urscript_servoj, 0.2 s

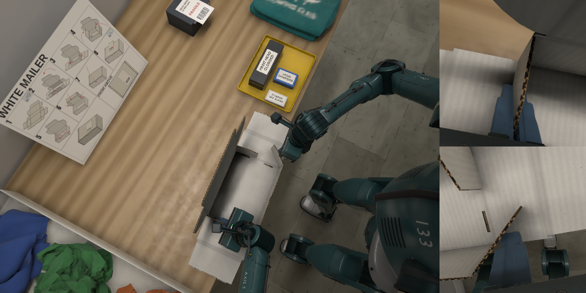R joints 28 33 -55 119 40 -92 60, 360 -90 853, 14 18 -97, 5 -98 -17, 0. L joints 69 47 -112 114 23 -62 96, 438 189 818, 53 1 -85, 2 -100 1, 2. Torso joints 451. Base. Camera 424 206 1824, 12 -22 -97, -89 -45 -1
servoj([0.4902, 0.5702, -0.9581, 2.0730, 0.7045, -1.6024, 1.0554]) # right
rq_move(255) # right
servoj([1.2006, 0.8171, -1.9612, 1.9916, 0.3931, -1.0787, 1.6767]) # left
rq_move(250) # left
set_torso([0.451])
set_base([0.000, 0.000, 0.0000])

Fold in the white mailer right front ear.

servoj([0.5580, 0.4556, -0.9722, 1.9519, 0.7190, -1.6395, 1.0468]) # right
rq_move(254) # right
servoj([1.1865, 0.8135, -1.9664, 1.9751, 0.3754, -1.0633, 1.6831]) # left
rq_move(252) # left
set_base([0.000, 0.000, 0.0002])
